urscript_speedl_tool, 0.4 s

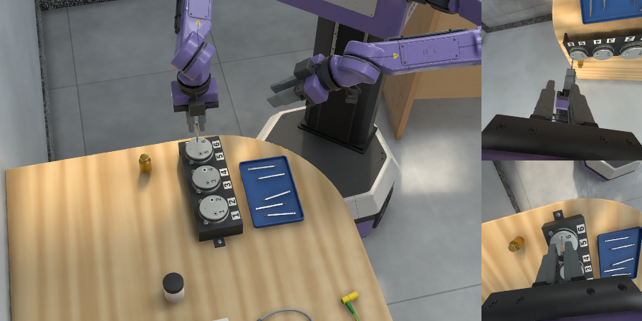R -79 1197 1003, 0 100 0, 99 0 16, 13. L 94 1099 1004, -75 64 17, -22 0 -98, 25. Camera 1323, 1 80 60, 100 -2 0

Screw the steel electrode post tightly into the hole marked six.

speedl(in_tool([0.000, 0.001, 0.007, 0.00, 0.00, -1.65]), a=5) # right
rq_move(220) # right
speedl(in_tool([0.000, 0.000, 0.000, 0.00, 0.00, 0.00]), a=5) # left
rq_move(188) # left
